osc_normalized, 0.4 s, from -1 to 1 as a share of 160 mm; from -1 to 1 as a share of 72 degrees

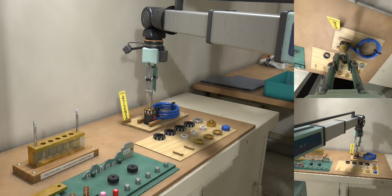R 829 -328 138, 0 2 -100, 31 -95 -2, 21. Base. Camera 159 579 412, 58 -77 -27, -79 -61 4

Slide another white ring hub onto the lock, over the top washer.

[0.000, 0.000, -0.025, 0.000, 0.000, 0.000, 0.73, 0.000, 0.000, 0.000]
